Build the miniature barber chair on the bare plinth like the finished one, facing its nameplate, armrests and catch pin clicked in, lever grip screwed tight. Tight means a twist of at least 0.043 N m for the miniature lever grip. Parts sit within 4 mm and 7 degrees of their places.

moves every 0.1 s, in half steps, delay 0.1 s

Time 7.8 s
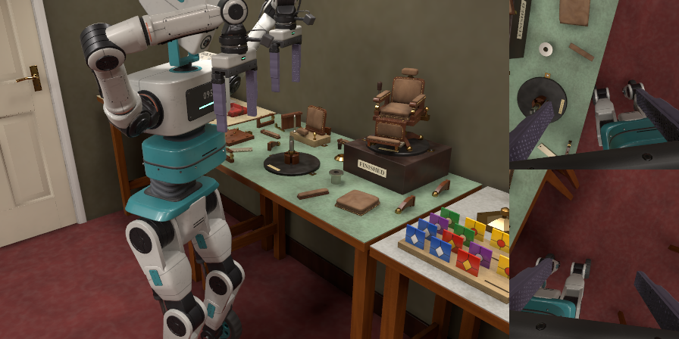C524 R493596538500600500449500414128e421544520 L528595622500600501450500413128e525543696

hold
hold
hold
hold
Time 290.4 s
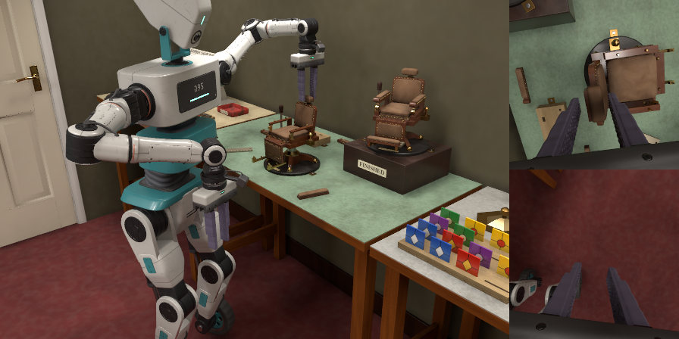C524 R475680533500600500443500418040e404598513 L552629702500600500419500441044e502571758

L500478500
L500466500
L506462505
L534466525
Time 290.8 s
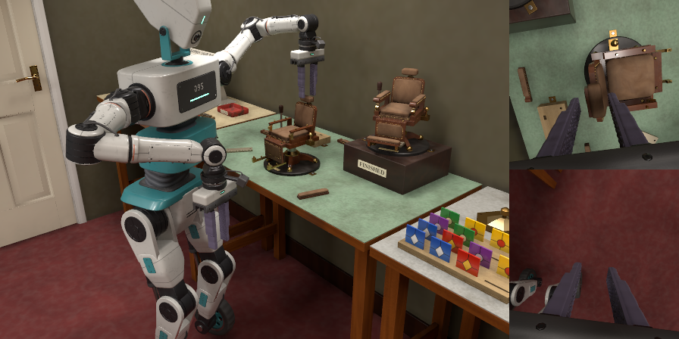C524 R475680533500600500443500418040e404598513 L552624702500600500419500441044e502568757

L563480547500502500497
L575516554
L573552553
L564576548
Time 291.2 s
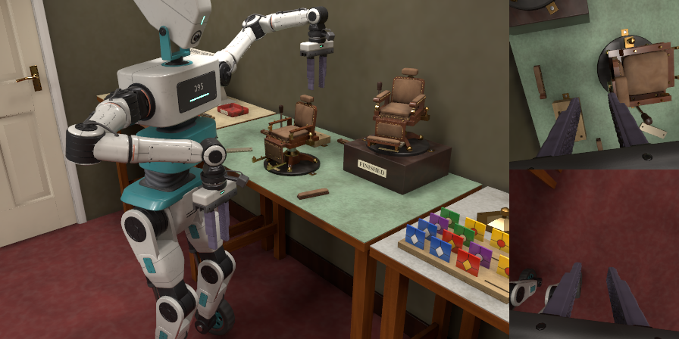C524 R475681533500600500443500418040e404598513 L563621710499600499419499442044e504567755

L558586543501502498497
L554590539
L552590538
L554592539
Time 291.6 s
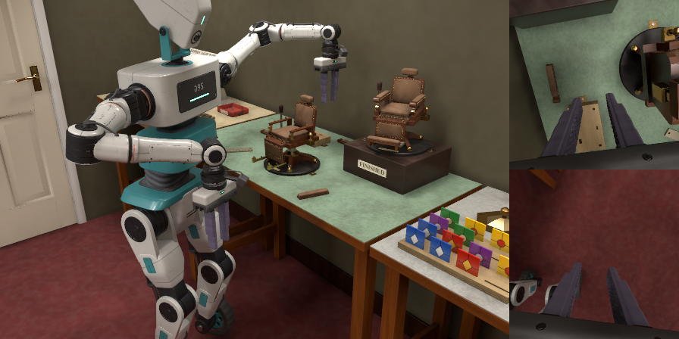C524 R475680533500600500443500418040e404598513 L576639720499600500418499442038e510574755

L554592539501502498500
L553592536
L553590536
L553590536500502497500
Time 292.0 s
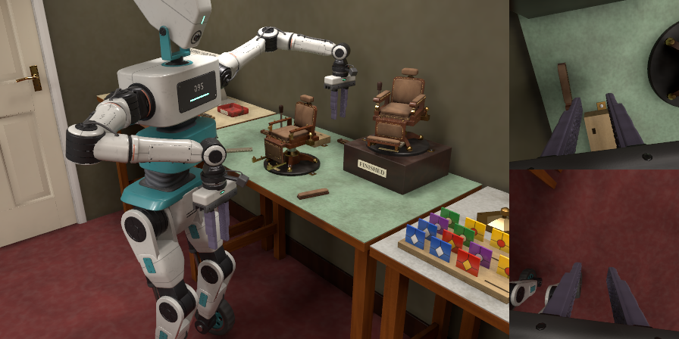C524 R475680533500600500443500418040e404598513 L587659728498600500418499443038e518578750

L553586536
L543572530
L531552519
L516528509
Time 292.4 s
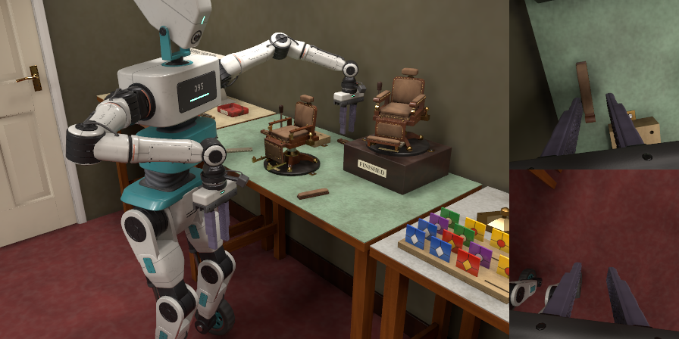C524 R475681533500600500443500418040e404598513 L598677736498600500417499444038e528584741

hold
hold
hold
L502512501
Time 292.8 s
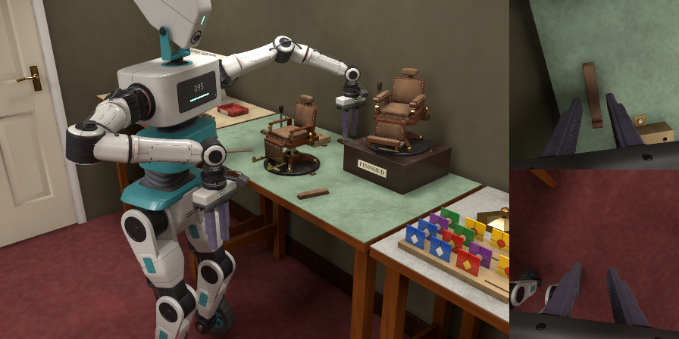C524 R475680533500600500443500418040e404598513 L600680737499600500417500444038e530586739

L503524503
L503532503
L500534500e512508486
L498532499e513498479
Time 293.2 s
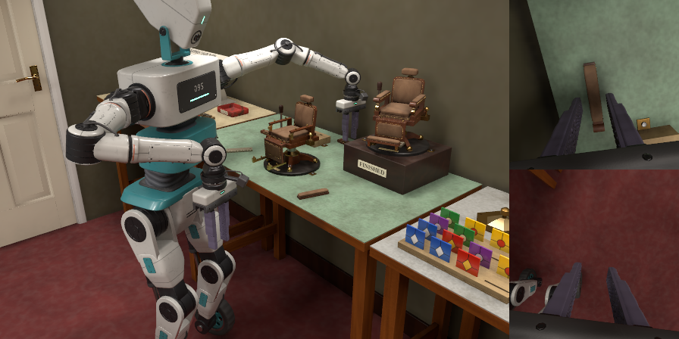C524 R475680533500600500443500418040e404598513 L600685738499600500417500444038e531589737

L501522498e511490475
L502512501e510492479
L502506501e505496488
Le502498494
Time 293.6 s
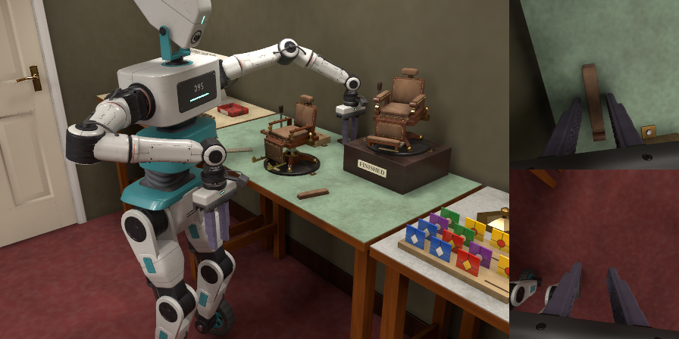C524 R475681533500600500443500418040e404598513 L600690738500600500417500444038e534588733

hold
hold
L500500500500500500462
hold
hold
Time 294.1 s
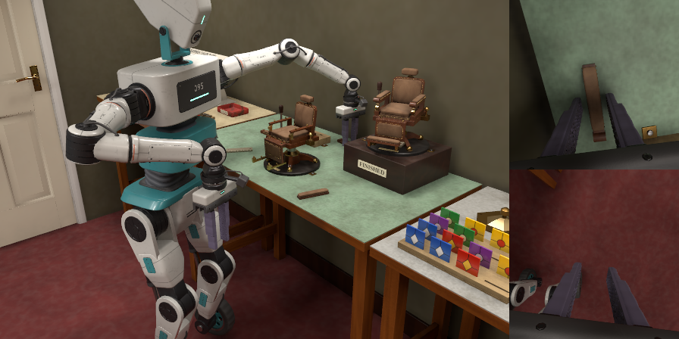C524 R475681533500600500443500418040e404598513 L600690738500600500417500444038e534588732

hold
hold
hold
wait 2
L500486500
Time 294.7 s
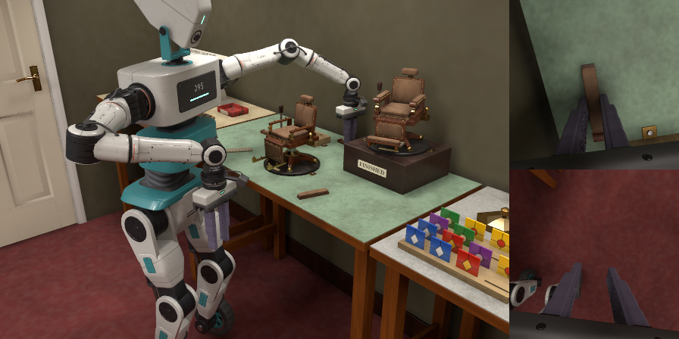C524 R475681533500600500443500418040e404598513 L600690738500600500417500444019e534588732

L498466499
L488436487500492500500
L477410475500482500500
L469400465500474500500e461420514
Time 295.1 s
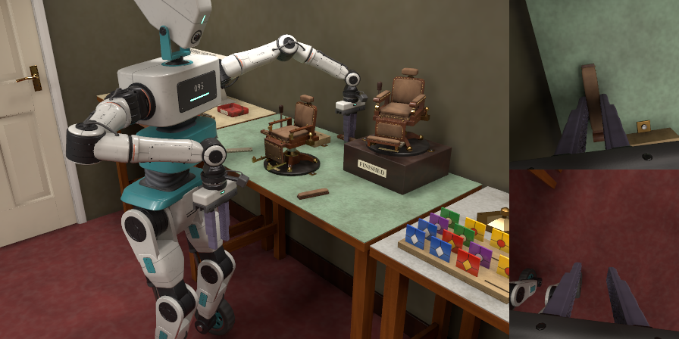C524 R475681533500600500443500418040e404598513 L600683737500600500419500442019e532582734

L462404461500470503500e459420504
L457406458500468503500e459424501
L457406455500466503500e459428496
L457408455500466503500e457434492
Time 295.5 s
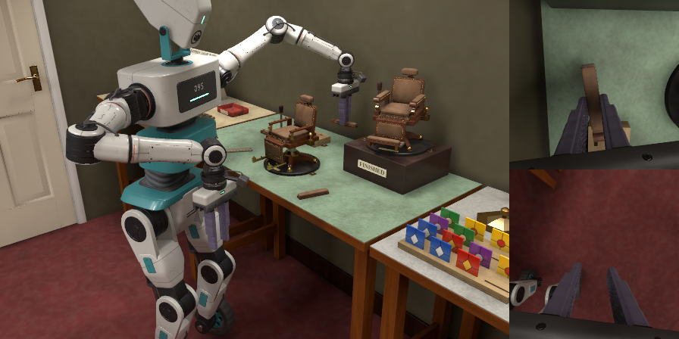C524 R475680533500600500443500418040e404598513 L592662728501600500433501426019e523565737

L457408455499466502500e456448499
L459408453499466502500e457460507
L459408456499466502500e459466507
L459408453500466503500e464476511
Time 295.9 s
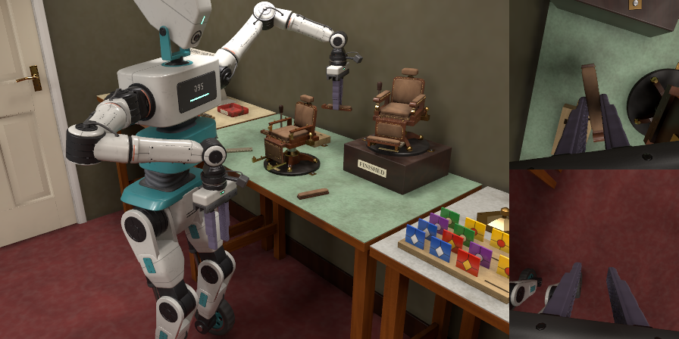C524 R475681533500600500443500418040e404598513 L582641719501600500454500411019e512553737

L456412451500466503500e468488515
L449424445499460502500e473492513
L443438437499452502500e472488508
L434462427499446502500e481492507
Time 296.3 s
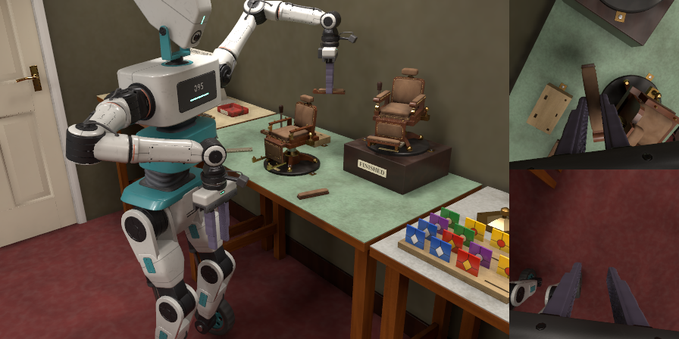C524 R475681533500600500443500418040e404598513 L572623708500600500481500402019e505549740

L428486421499440502500e488502511
L426506420499438502500e493500505
L426518420499440502500e498496496
L431534424499444502500e508498494
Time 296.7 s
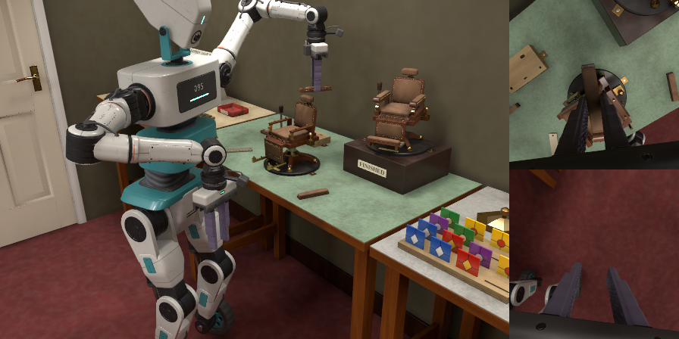C524 R475681533500600500443500418040e404598513 L557618692500600501524501403019e501547741

L440554432496450502500e514500491
L460580452496466502500e520504489
L477594475497480503500
L491578489
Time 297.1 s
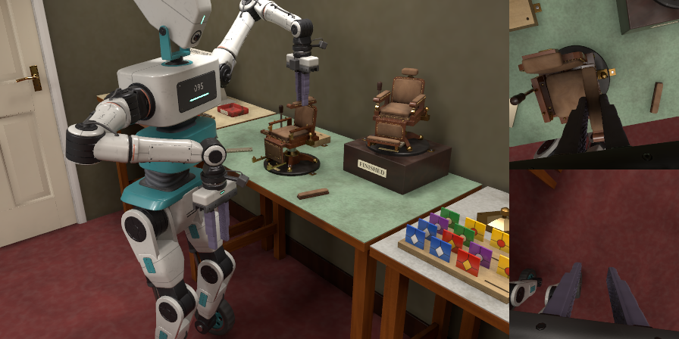C524 R475681533500600500443500418040e404598513 L544629678500600501556501417019e503546739

L498552496
L498532499498500499500
L500520500
L500510500
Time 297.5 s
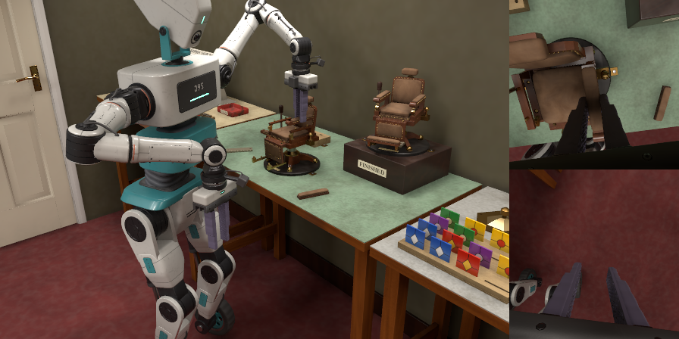C524 R475680533500600500443500418040e404598513 L543642677499600500559500419019e508548737

hold
hold
hold
L500502500
L503506500
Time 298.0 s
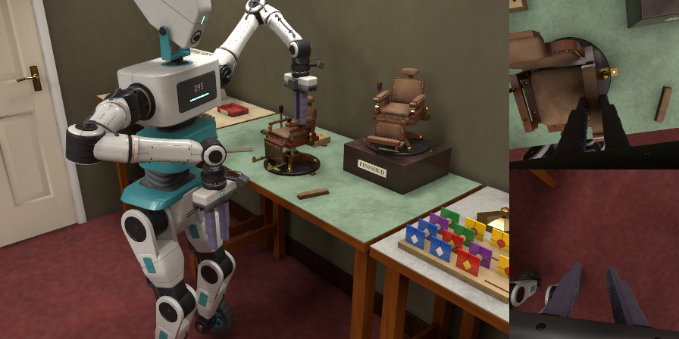C524 R475680533500600500443500418040e404598513 L543644677500600500559500419019e508548737

L500508500
L500508500
L500508500
L500508500
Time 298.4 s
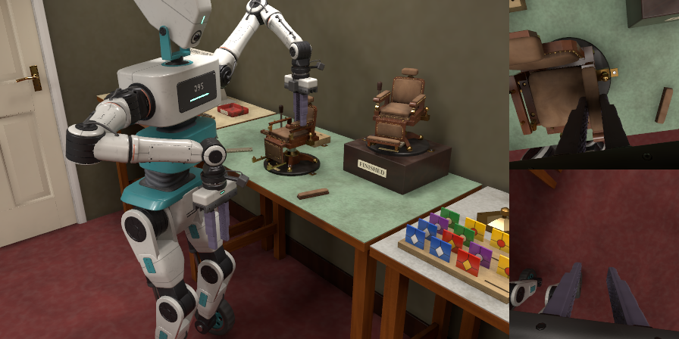C524 R475680533500600500443500418040e404598513 L543645677500600500559500419019e509549737

L500510500
L500510500
L500506500
L500502500
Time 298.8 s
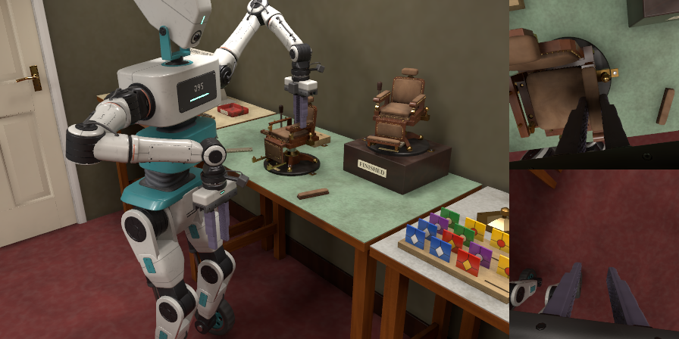C524 R475680533500600500443500418040e404598513 L543647677500600500559500419019e510549737

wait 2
L500502500
L500506500
L500512500
L500516500
hold
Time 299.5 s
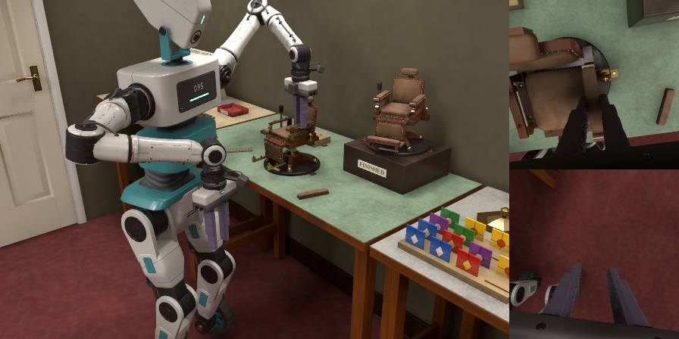C524 R475680533500600500443500418040e404598513 L543648676500600500559500419019e510549736

L500514503
hold
hold
L502500501500500500500
